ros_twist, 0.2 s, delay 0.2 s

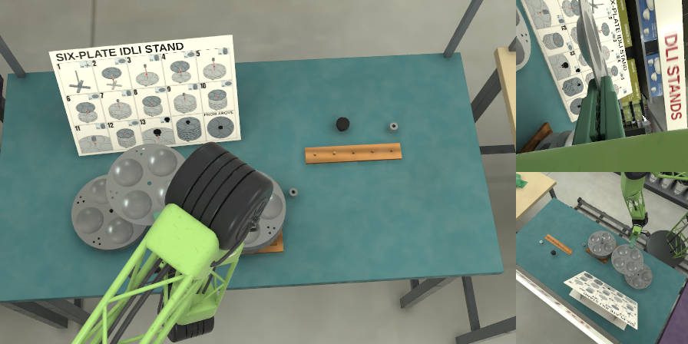R 665 310 189, 42 91 0, 0 0 100, 2. Base. Camera 538 -129 1497, 25 25 -93, 73 -69 1

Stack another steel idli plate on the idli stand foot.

twist: {linear: {x: 0.161, y: -0.195, z: 0.062}, angular: {x: 0.00, y: 0.00, z: -0.34}}
gripper: {position: 0.000}
cmd_vel: {linear: {x: 0.000, y: 0.000}, angular: {z: 0.00}}
